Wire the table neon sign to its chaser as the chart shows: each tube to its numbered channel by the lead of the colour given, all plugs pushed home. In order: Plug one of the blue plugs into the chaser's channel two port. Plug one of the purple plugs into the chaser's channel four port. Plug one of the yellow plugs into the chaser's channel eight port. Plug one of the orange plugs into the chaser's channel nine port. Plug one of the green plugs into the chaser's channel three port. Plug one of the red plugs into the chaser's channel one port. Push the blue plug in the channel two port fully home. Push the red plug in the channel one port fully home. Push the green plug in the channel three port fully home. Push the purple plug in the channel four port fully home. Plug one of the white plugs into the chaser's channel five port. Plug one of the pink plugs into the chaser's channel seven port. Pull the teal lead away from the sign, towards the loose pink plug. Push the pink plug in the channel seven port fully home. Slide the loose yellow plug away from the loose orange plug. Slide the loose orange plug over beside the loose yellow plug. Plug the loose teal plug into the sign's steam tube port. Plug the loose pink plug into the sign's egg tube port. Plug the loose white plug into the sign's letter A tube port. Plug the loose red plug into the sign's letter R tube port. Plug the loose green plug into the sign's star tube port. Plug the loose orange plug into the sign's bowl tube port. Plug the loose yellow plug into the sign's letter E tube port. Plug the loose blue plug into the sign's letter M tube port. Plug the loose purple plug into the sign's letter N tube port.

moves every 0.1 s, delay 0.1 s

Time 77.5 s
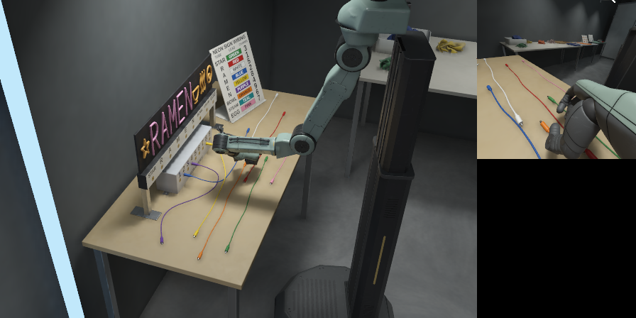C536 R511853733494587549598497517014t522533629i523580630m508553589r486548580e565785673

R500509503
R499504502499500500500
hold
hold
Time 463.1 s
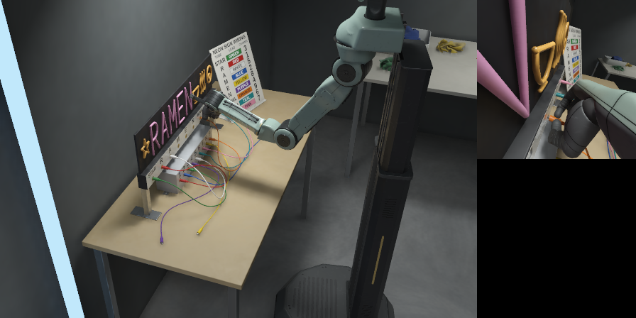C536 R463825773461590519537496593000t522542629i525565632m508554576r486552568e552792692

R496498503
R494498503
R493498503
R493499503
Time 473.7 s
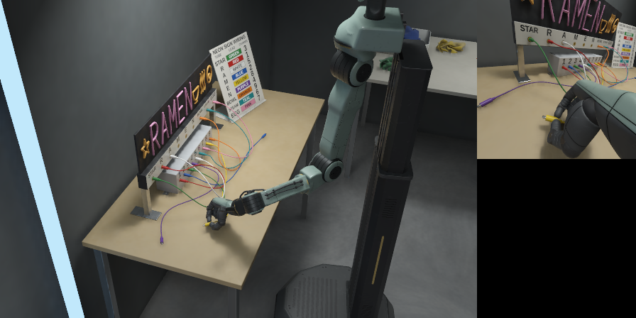C536 R477859635454588492467491594000t523541629i525566631m508554576r487552568e587806659

R544492519508508499500
R543493521508508498500t501508496i502492495
R539494525508509497500
R535495530508511497500
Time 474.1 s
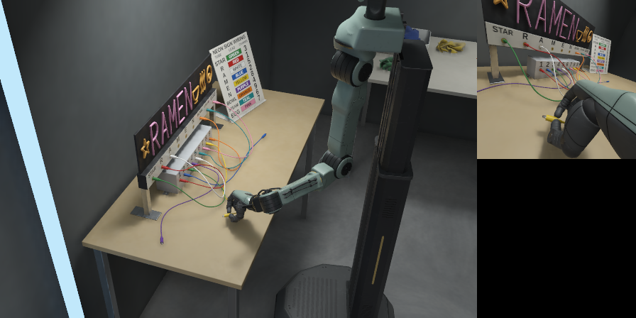C536 R496855645455589508478481596000t523541629i525566631m508554576r487552568e598807665

R529496535508513496500
R525497539508514495500
R523498542508515495500
R522497543508515495500
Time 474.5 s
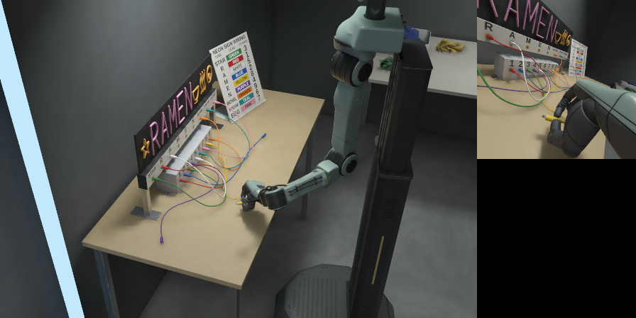C536 R509853661464590526495471595000t523541629i525566631m508554576r487552568e604807670

R520496544507515496500
R517495544506515498500
R512492543504516500500
R508489543502516503500
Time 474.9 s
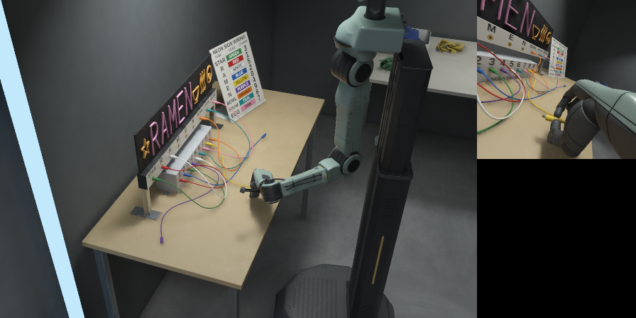C536 R518851681475588540514463592000t523541629i525566631m508554576r487552568e607807671

R504487543501516506500
R500485543500516508500
R497484542499515509500
R494484540499514508500
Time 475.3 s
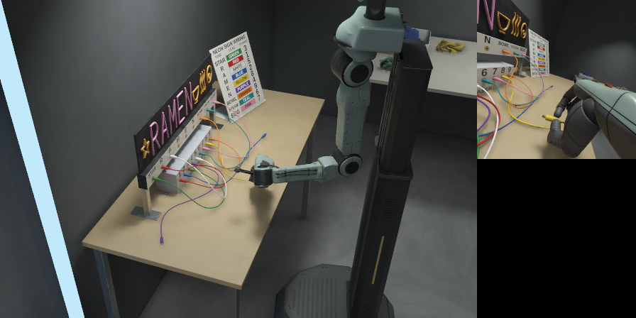C536 R519845700477587544539466586000t523541629i525566631m508554576r487552568e608807669

R486483535499510507500
R478482530498506506500
R467481524497501505500
R460481519496498504500
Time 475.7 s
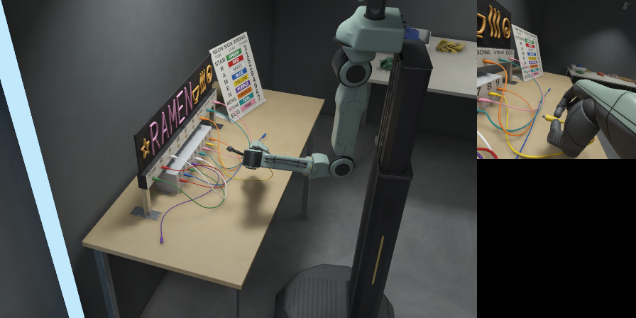C536 R511838715474586544552475581000t523541629i525566631m508554576r487552568e601807667

R456481517495496503500
R454480516495494503500
R455480516495494504500
R455480516494494504500
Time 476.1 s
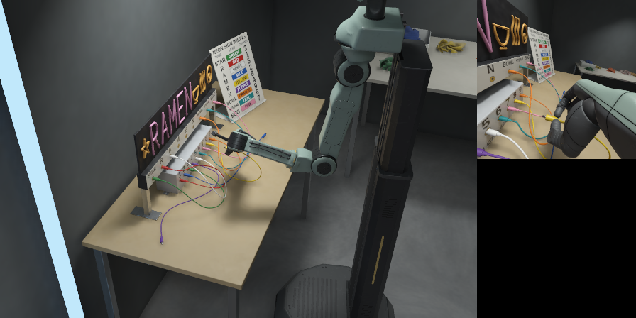C536 R492829722468588534547484587000t523541629i525565631m508554576r487552568e585806667

R455481516494494503500
R456482516495494503500
R460488515496495503500
R465496512497496503500
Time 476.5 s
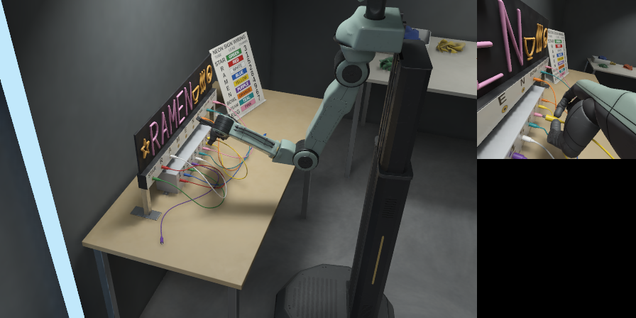C536 R472822728462589524540493591000t523541629i525565631m508554576r487552568e568802671

R473503510498498502500
R480508507
R487508504500499501500
R493507502
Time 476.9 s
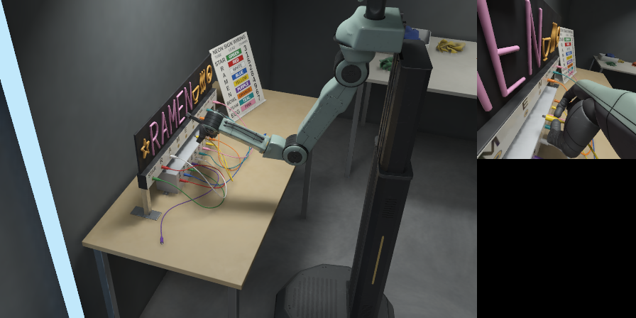C536 R461824731460589520538496592000t523541629i525565631m508554576r487552568e559798674

R497503501t501507497i501493497
Rt500505498i500495498
Rt500504498i500496498m500500501r500500501
Rm500500502r500499501
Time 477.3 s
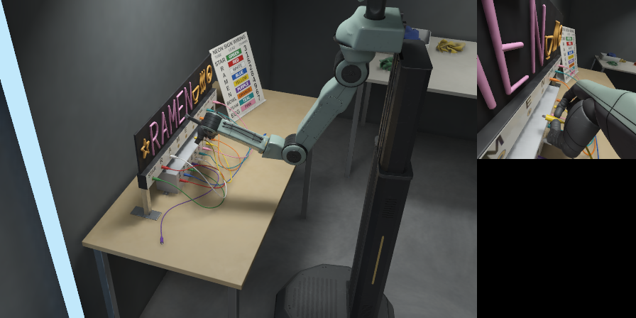C536 R460825732459589520538496593000t523541629i525565631m508554576r487552568e558798675

Rr500499502
Rm500499502
R497500501
R494500502
R491500504499501499500
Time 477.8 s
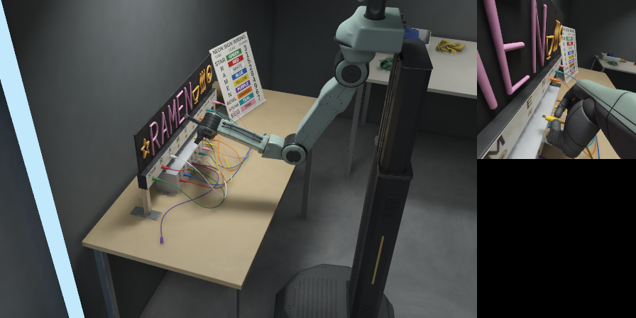C536 R459825732459589520538496593000t523541629i525565631m508553578r487551570e557798675

R488500505499501498500
R488500505
R490500503500501499500
R492499502
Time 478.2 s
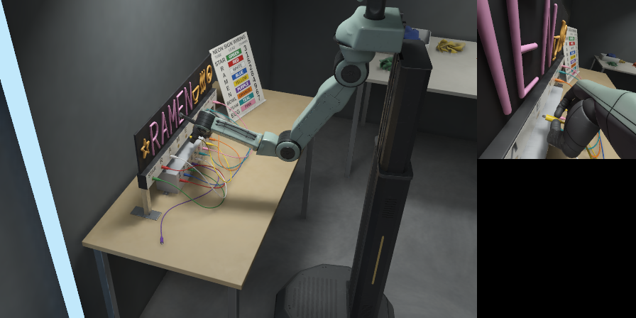C536 R455826734461590520539496592000t523541629i525565631m508553578r487551570e552795676

R495499501
R497500501
R498500501
hold
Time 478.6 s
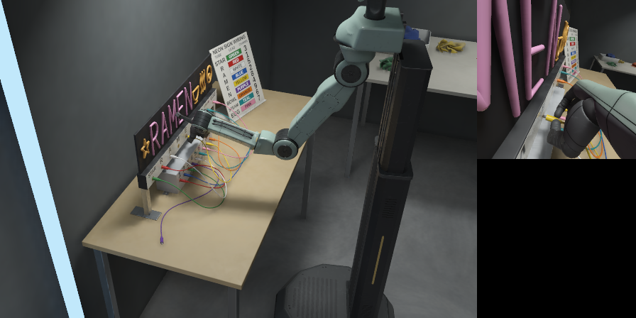C536 R453825735462590520539496592000t523541629i525565631m508553578r487551570e549793677

Rt501505498
Rt501506497i501495497m500501499r500500499
Rt501507497i501494497m500501498
Rt502509496i502492495m500501499
R499499500t503515493i503486492
R498499500t503520489i504482488
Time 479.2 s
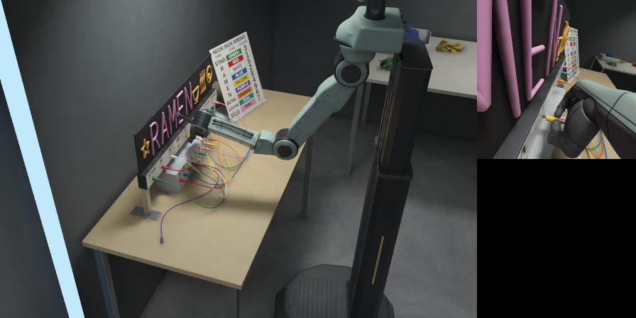C536 R452825735461590520539496592000t523541629i525565631m508554577r487551569e549793677

R497499500
R497499501t503521489i504481487m500500499r500501499
R495499501
R494499502
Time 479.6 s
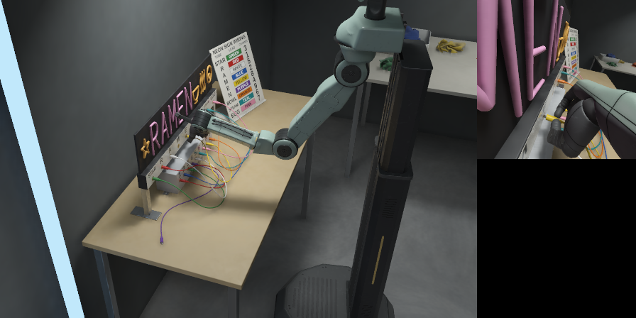C536 R452825734461590520539496592000t523542629i525565632m508554577r487551568e548793677

R492499502
R491499503
R491499503
R491499503
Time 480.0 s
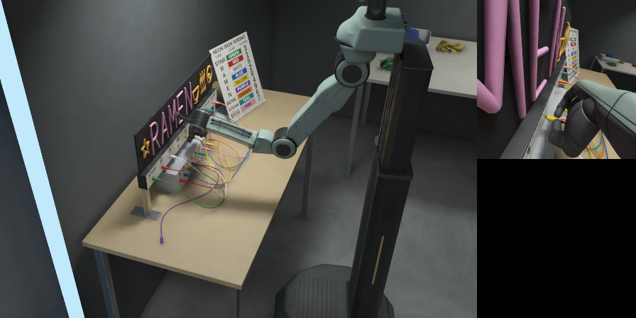C536 R451825735462590520539496592000t521543629i525566632m509554576r487552568e547792677

R491500503
R494500502
R497499501
R499499500
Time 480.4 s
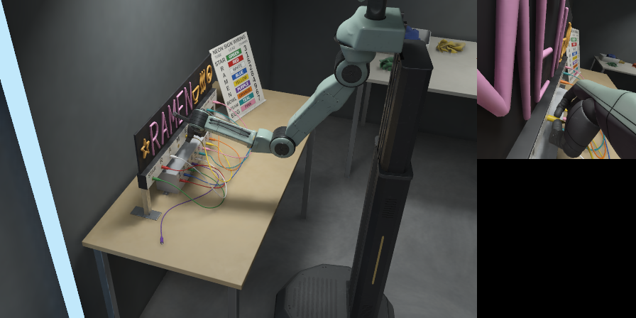C536 R450825735462590520539496592000t520543629i525566632m509554576r487552568e546791677

Rt506520489i504480485
hold
R499499500
hold
Rt505515493i503484490
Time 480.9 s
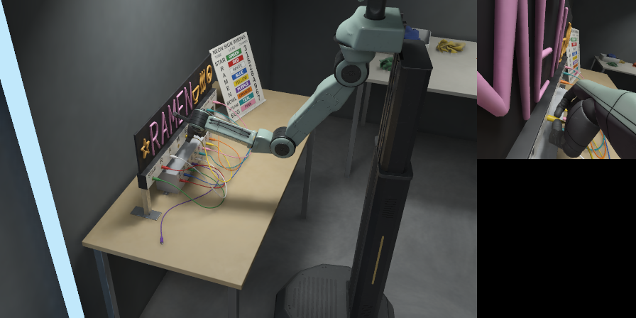C536 R450825735461590520539496592000t521543629i525566632m509554576r487552568e546792677

Rt502505498i501494497
R499500500t500499500i500501500
hold
Rt500499500i500501500
Rt500499500i500501500
Rt500496500i500503500
Rt501492500i499509499m500499504r500499503
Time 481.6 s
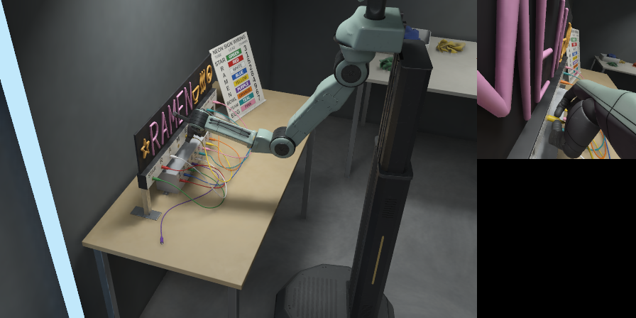C536 R449825735461590520539496592000t520541629i525567632m509554576r487552568e546792677

Rt501490500i498513498m500500507r500499506
Rt501490501i498512499m500500507r500499506
Rt501495500i499506499m499500507r500499506
Rt501499500m499499506r500498505
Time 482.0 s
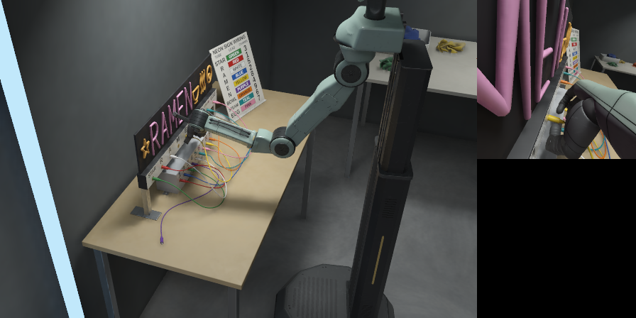C536 R449825735461590520539496592016t521531629i523580631m509554582r487551573e546792677

Rt501502500m500499505r500498505
Rt500502500
R501499500
R501497500m500500501
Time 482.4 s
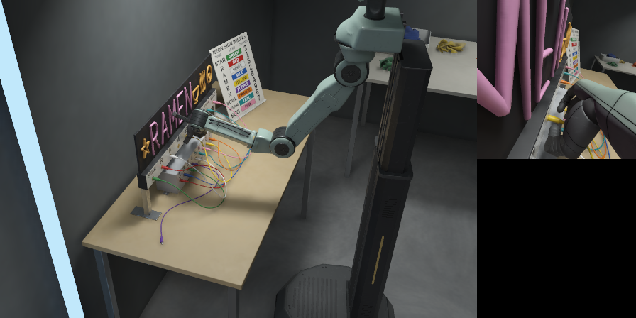C536 R449825735461590520539496592017t522531629i523581630m508552589r487548579e546792677

R501495500
R502491499
R505488499
R513487500500501500500
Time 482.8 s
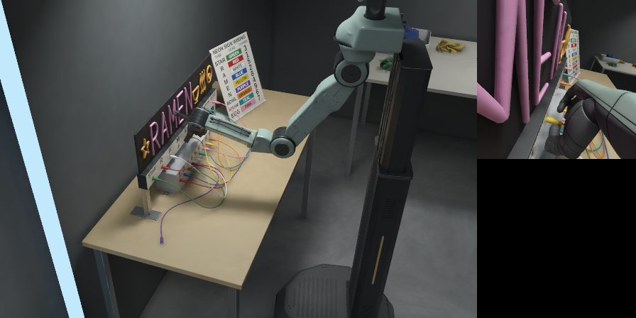C536 R450823735461590520539496592016t522531629i523581630m508552590r487548579e546792677

R522487503500503500500
R530490509500506500500
R536495516500509500500
R540498523500511501500
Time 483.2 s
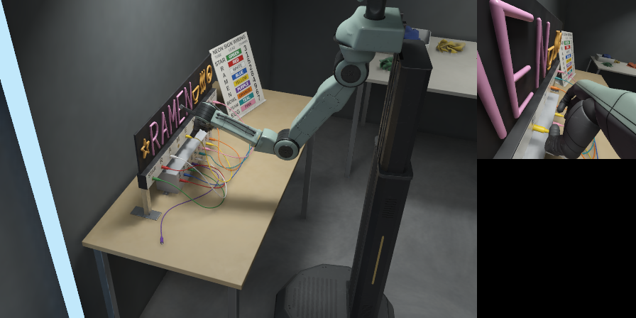C536 R459817737462590522544497590016t522531629i523581630m508552590r487548579e551795677

R542500528501513501500
R542500529501513500500
R541500528500513500500
R541501528500514500500
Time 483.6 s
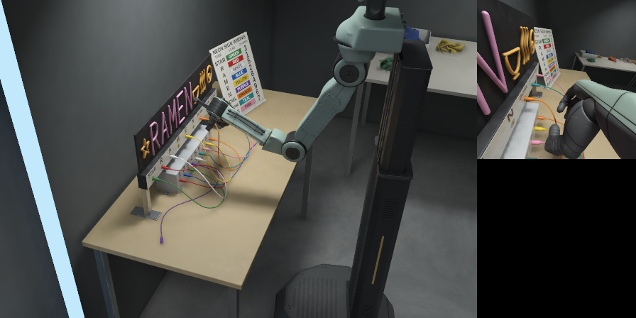C536 R477817748465589529559497581016t522531629i523581630m508552590r487548579e559798680

R541502529501514500500
R541504528501513499500
R540506527501513500500
R539509527501513500500
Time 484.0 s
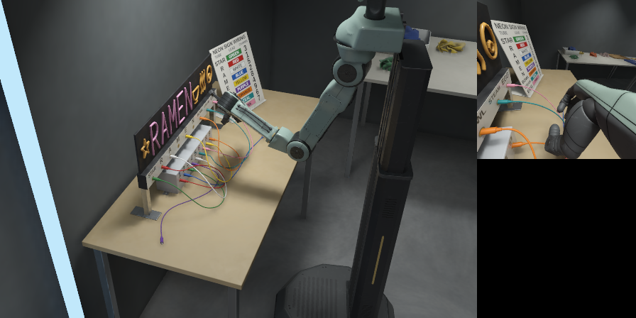C536 R496818761471589535574497567016t522531629i523581630m508552590r487548579e565800683

R538513526501512500500
R537515525501512500500
R536516525501513499500
R534519524501513499500
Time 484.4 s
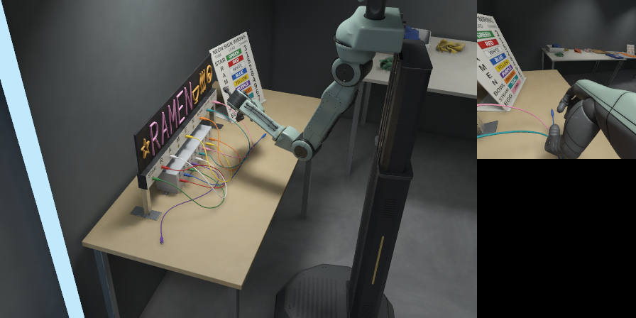C536 R513823773477588541585498552016t522531629i523581630m508552590r487548579e570801686

R532522522501513500500
R528529519501513500500
R523535516502512500500
R517540513501512500500
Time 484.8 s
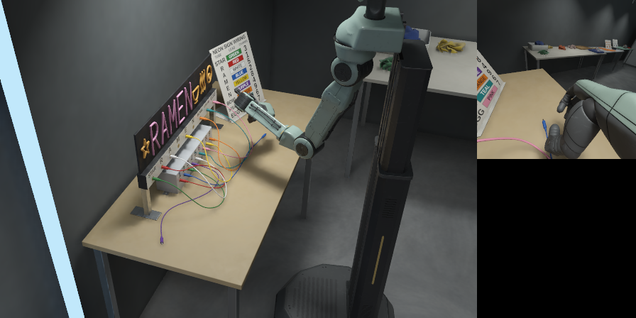C536 R528833784486588545594497534016t522531629i523581630m508552590r487548579e573801689

R512543511501511500500
R508538511501508500500
R504530509500505500500
R501519507
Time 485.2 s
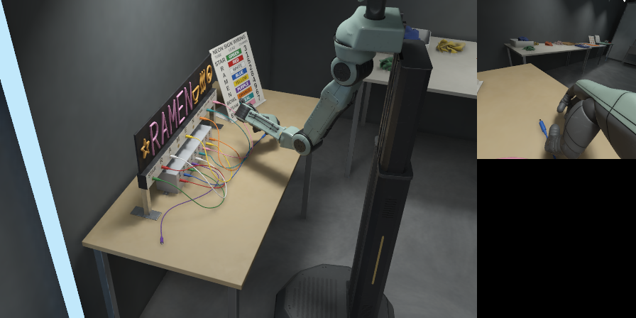C536 R534851790494587549598497519016t522531629i523581630m508552590r487548579e571800693

R500511504
R500505501500500500500
hold
hold
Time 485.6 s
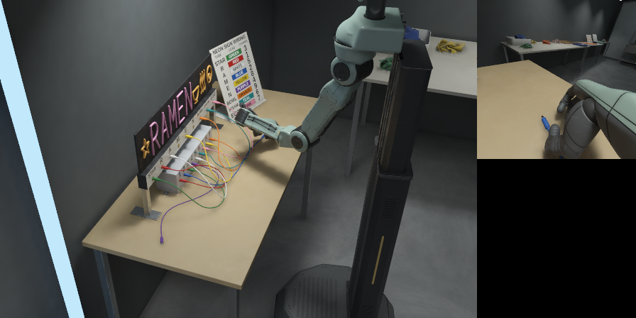C536 R535857792495587549599497517016t522531629i523581630m508552590r487548579e569798696

hold
hold
R499501502
R498503505
R498506509
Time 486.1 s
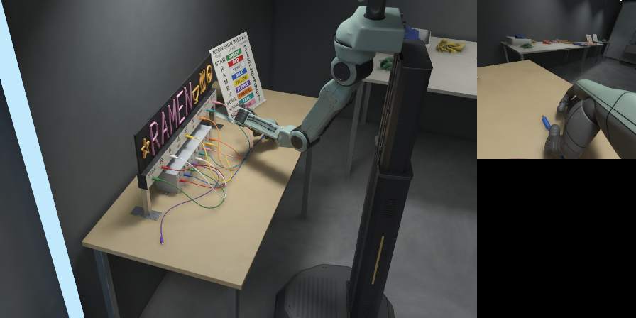C536 R534858792495587549599497517016t522531629i523581630m508552590r487548579e569798696

R498509511
R497510510
R498510508
R499510504
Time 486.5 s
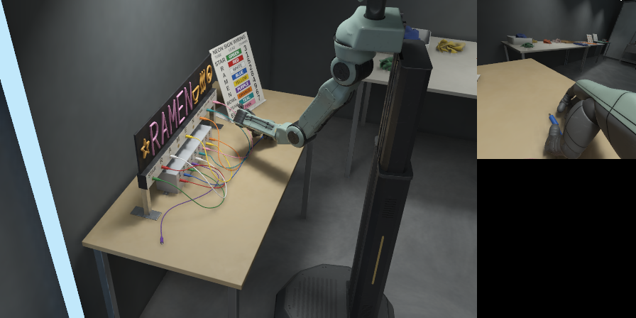C536 R533862797495587549599497517016t522531629i523581630m508552590r487548579e566796700

R500508501
R500506500
R500504500
hold
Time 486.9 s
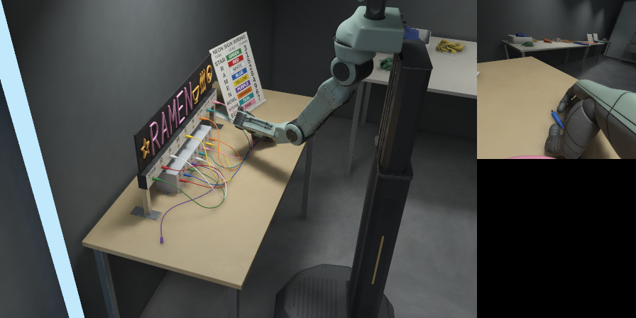C536 R533865798495587549599497517016t522532629i523581630m508552590r487548579e564794702

hold
Rt500499500
hold
Rt500501500i500499500
Rt500504500i501495500
hold
Ri500495500
Rt499502500i500495500
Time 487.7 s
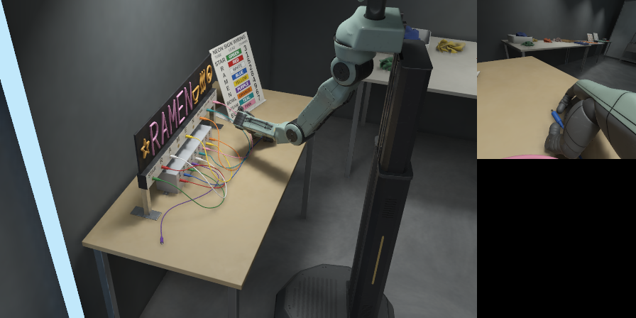C536 R533865797494587549599497517012t523534628i524578630m508552590r487548579e564794702

hold
Rt499502500i501495500
Rt499503500i500495500
hold
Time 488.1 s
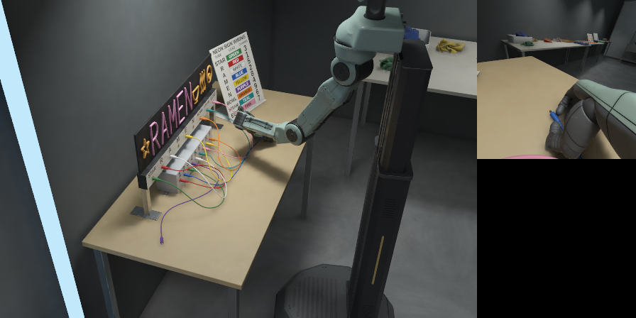C536 R533865797494587549599497517007t523537628i524573630m508552590r487548579e564794702

Rt499498501i500495500
Ri500498500
Rt500501500i501498499m500500499
Rt500505498i501497497m500500496r500500497
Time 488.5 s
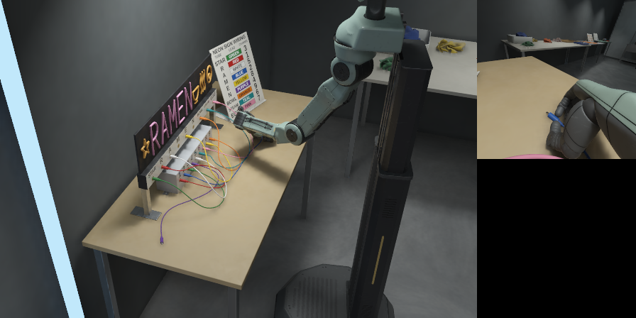C536 R533865797494587549599497517004t523537628i524568631m508552590r487548579e564794702

Rt500507497i501495496r500500496
Rm500500496
Rt500503500i500497500m500500496r500500497
Rt500500501i500498501m500500496r500500497
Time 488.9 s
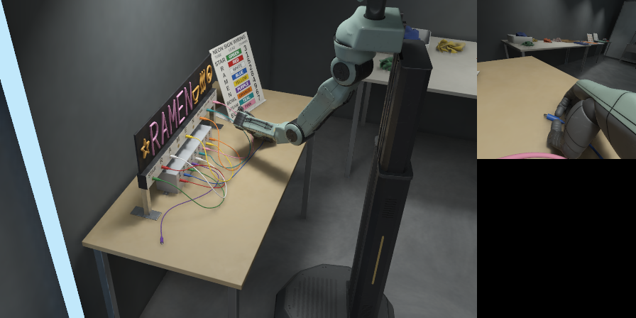C536 R533865797495587549599497517000t522541627i525566629m508553586r487548576e564794702

Rm500500496r500500497
Rt500502500i500498499m500500496r500501497
Rt501503499i501497498m500500496r500501497
R500498500t501504499m500500497r500501497
